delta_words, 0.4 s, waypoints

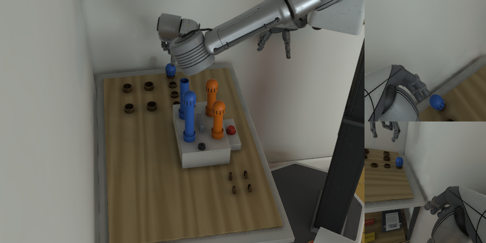R 368 1179 1704, -17 94 -28, -87 -1 49, 104, tips 9 -10 133, 25 112 135, 7 113 135, -11 113 131. L -44 1114 1584, 2 100 0, 10 0 -99, 59, tips 12 -13 134, 26 -89 136, 7 -89 135, -11 -43 71. Base. Camera 2079, -1 68 74, 100 1 0

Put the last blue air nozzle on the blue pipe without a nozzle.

R right 0 tipaway 0t500500500i500500500m500500500r500500500 L left 12 down 63 away 76 tipleft 1 close 1t500500500i500500499m500500500r500500500
